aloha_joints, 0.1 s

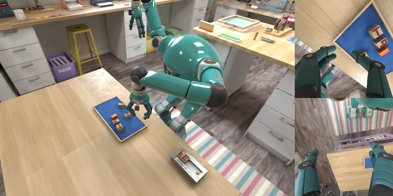R joints 49 144 28 109 -25 103 138, 292 -230 303, 0 0 -100, 0 100 0, 126, tips 0 -75 146, 12 74 147, -12 74 147. L joints 128 76 -79 101 -74 94 14, 525 219 78, -2 0 -100, 76 -65 -1, 39, tips 0 29 146, 12 -27 147, -12 -27 146. Torso joints 299. Base. Camera 807 711 686, -41 -63 -66, -85 53 3
[2.233, 1.321, -1.381, 1.767, -1.287, 1.639, 0.241, 0.31, 0.000, 0.029, 0.146, 0.012, -0.027, 0.147, -0.012, -0.027, 0.146, 0.862, 2.521, 0.486, 1.907, -0.429, 1.797, 2.405, 1.00, 0.000, -0.075, 0.146, 0.012, 0.074, 0.147, -0.012, 0.074, 0.147, 0.299, 0.000, 0.000, 0.000]

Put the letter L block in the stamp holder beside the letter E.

[2.247, 1.153, -1.360, 1.698, -1.303, 1.640, 0.231, 0.31, 0.000, 0.029, 0.145, 0.012, -0.027, 0.147, -0.012, -0.027, 0.146, 0.863, 2.520, 0.486, 1.907, -0.430, 1.797, 2.406, 1.00, 0.000, -0.075, 0.146, 0.012, 0.074, 0.147, -0.012, 0.074, 0.147, 0.299, 0.000, 0.000, 0.000]
